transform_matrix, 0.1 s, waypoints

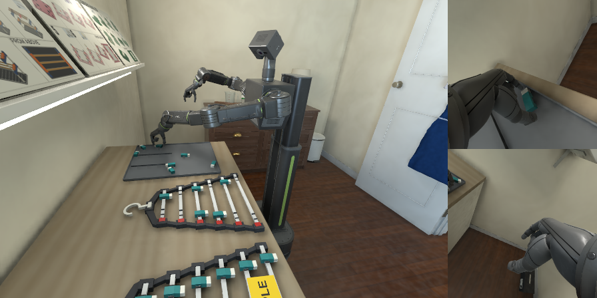R 441 -403 223, 0 0 -100, 96 -26 0, 36, tips 13 6 105, 12 72 106, 5 36 62, -8 34 56, -18 33 50. L 645 -115 27, 0 0 -100, -90 43 0, 37, tips 13 -5 104, 12 -73 105, 5 -37 62, -8 -34 55, -18 -33 50. Base. Camera 500 1042 523, -19 -89 -42, -98 20 4
right matrix: 0.263 0.965 0.002 0.441 0.965 -0.263 0.002 -0.403 0.003 0.001 -1.000 0.223; gripper: 0.036; thumb: 0.013 0.006 0.105; index: 0.012 0.072 0.106; middle: 0.005 0.036 0.062; ring: -0.008 0.034 0.056; little: -0.018 0.033 0.050
left matrix: -0.428 -0.904 0.001 0.645 -0.904 0.428 -0.002 -0.115 0.002 -0.001 -1.000 0.027; gripper: 0.037; thumb: 0.013 -0.005 0.104; index: 0.012 -0.073 0.105; middle: 0.005 -0.037 0.062; ring: -0.008 -0.034 0.055; little: -0.018 -0.033 0.050
base: 0.000 0.000 0.000

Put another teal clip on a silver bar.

right matrix: 0.266 0.964 0.005 0.441 0.964 -0.266 0.000 -0.403 0.001 0.004 -1.000 0.222; ring: -0.008 0.034 0.055; little: -0.018 0.033 0.049
left matrix: -0.428 -0.904 0.001 0.645 -0.904 0.428 0.004 -0.114 -0.004 0.001 -1.000 0.023; gripper: 0.030; thumb: 0.012 -0.011 0.104; index: 0.012 -0.068 0.105; little: -0.017 -0.033 0.050
